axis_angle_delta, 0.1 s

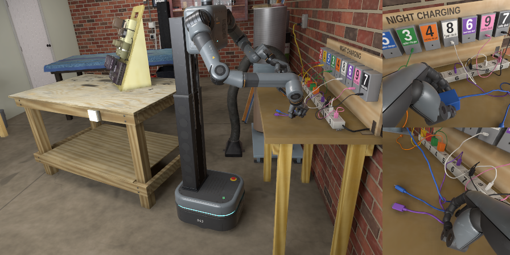R 554 -148 884, -30 16 -94, 60 80 -6, 0, tips 18 45 108, 25 57 109, 6 45 64, -14 43 56. L 467 128 1022, 19 -45 -87, -95 -32 -4, 25, tips 16 -25 123, 25 -67 125, 6 -67 124, -14 -43 56. Base. Camera 656 -1567 1438, -40 83 -39, 91 41 -8

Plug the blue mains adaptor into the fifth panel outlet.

right position: 0.0 0.0 0.0; gripper: 0.0; thumb: 0.2 1.6 -1.1; index: -0.1 -1.5 -1.0; middle: 0.0 0.0 0.0; ring: 0.0 -0.1 0.1
left position: -0.4 1.1 0.2; rotation: 0.02 0.02 1.00 0.8; gripper: 1.1; thumb: 0.4 -3.2 -1.2; index: -0.2 1.9 -0.6; middle: 0.0 1.5 -0.6; ring: 0.0 0.0 0.0
base: 0.0 0.0 0.0
